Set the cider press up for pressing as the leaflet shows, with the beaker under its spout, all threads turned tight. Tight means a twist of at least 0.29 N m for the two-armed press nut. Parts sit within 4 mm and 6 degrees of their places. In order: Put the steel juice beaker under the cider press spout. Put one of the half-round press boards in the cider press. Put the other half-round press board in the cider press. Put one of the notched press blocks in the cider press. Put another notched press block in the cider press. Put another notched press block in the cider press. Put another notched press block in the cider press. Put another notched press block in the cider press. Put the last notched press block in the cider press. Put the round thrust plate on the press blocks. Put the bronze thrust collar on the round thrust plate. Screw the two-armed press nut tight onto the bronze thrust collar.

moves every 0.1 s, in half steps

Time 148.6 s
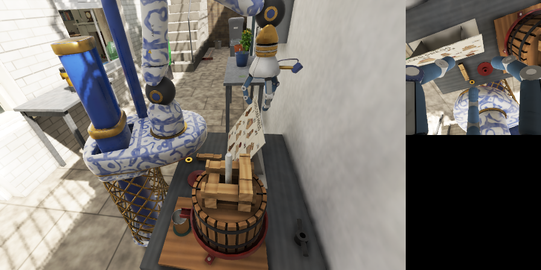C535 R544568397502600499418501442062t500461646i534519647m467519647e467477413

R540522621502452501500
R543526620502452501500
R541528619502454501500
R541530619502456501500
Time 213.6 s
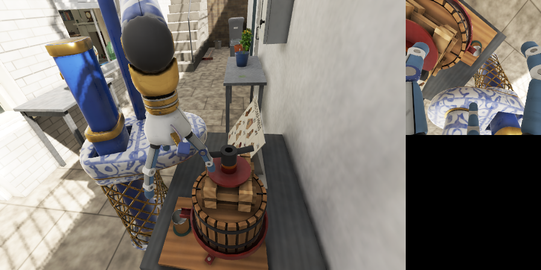C535 R478569324501600500400501507142t500421648i571541646m429541647e457476398

R499446497
R496428512t500498499
R491424536
R487432556
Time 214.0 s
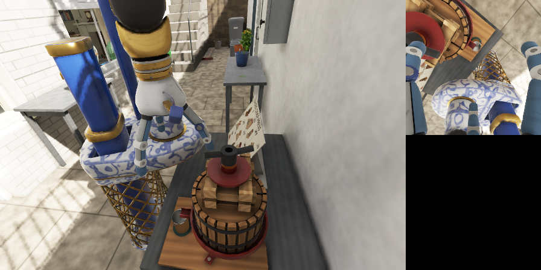C535 R476555329501600499400501507142t500418647i571541646m429541647e454475405

R487452563
R488472555
R492488534
hold
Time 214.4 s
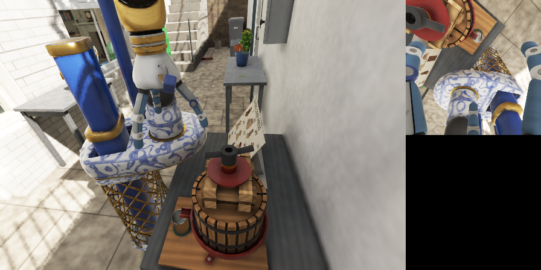C535 R474549338501600499400501507142t500418647i571541646m429541647e449475417

hold
hold
hold
hold
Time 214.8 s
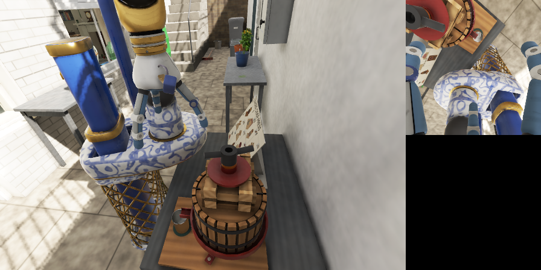C535 R474549338501600499400501507142t500418647i571541646m429541647e449475416

hold
hold
hold
hold
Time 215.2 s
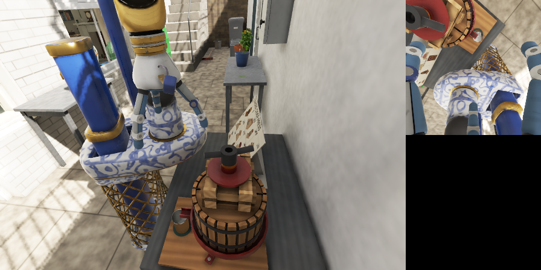C535 R474549338501600499400501507142t500418647i571541646m429541647e449475416

done
